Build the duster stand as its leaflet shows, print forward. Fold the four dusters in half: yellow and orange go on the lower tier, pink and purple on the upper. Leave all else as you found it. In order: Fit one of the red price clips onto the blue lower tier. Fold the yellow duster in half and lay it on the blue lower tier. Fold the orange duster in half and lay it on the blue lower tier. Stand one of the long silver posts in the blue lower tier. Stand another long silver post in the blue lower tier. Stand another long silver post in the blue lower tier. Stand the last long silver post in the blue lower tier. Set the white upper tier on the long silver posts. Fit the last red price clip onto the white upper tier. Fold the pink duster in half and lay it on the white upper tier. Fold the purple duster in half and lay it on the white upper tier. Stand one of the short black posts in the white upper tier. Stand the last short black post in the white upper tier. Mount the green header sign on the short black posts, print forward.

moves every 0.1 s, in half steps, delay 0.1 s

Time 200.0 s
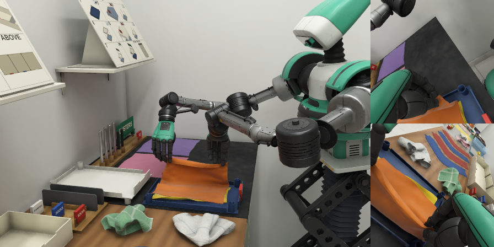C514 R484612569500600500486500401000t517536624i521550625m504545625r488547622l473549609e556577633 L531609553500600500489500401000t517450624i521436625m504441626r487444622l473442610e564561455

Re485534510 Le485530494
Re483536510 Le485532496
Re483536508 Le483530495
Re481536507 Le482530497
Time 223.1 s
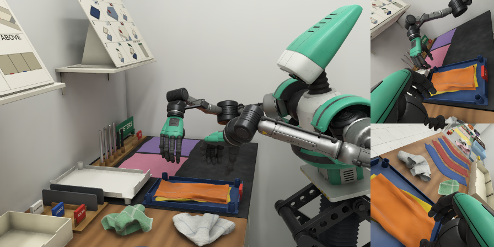C514 R492605557500600499486499401042t515519624i521576626m504575625r488576622l472578609e545585640 L524588491490597524537526411041t515481624i521425625m504425625r487425622l472423610e609565423

Rt500479501i501522500m501519501r501470477l504476491
Rt500478499i502522498m502523500r502468458l507461470
Rt500485498m502519499r502481455l505470455
Rt500489498m501513499r501494470l501488465
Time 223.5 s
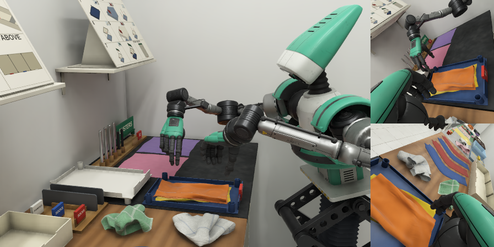C514 R492605557500600499486499401087t515496625i523599626m505597627r489542588l478543589e545585640 L524588491490597524537526411041t515481624i521425625m504425625r487425622l472423610e609565423

Ri500502500r500500488l500499483
Rr500500496
Ri500501500l501500498
Ri500503500l501500498
Rr500500499
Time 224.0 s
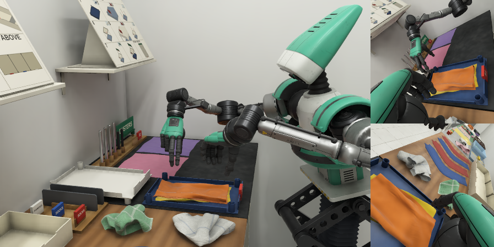C514 R492605557500600499486499401096t515488623i523603625m506606626r490540567l479538562e545585640 L524588491490597524537526411041t515481624i521425625m504425625r487425622l472423610e609565423

Rl500500498
Rt500502501i500498501m500498500
R499498504500502500500t500501500i501500500m500499499l500501499
R495496509499504498500t500502501i500499501m500497500
R490492514497508497500 L498498499
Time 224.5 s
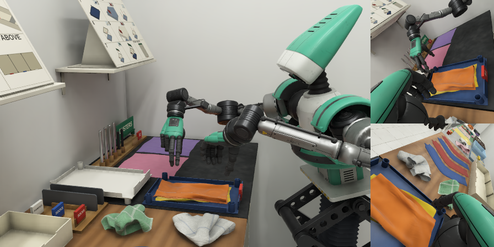C514 R492605557500600499486499401096t515489623i524604625m506605626r490540566l479538560e545585640 L524588491490597524537526411041t515481624i521425625m504425625r487425622l472423610e609565423

R486490521495512495500t500503501m500499500
R481488526494516492500i500499500 L499498498500498500500
R477486533492520490500t500506502i500499500m500498500r500500499l500500499 L499498498500496500500
R473482538492524490500t500502500r500501500 L497498497
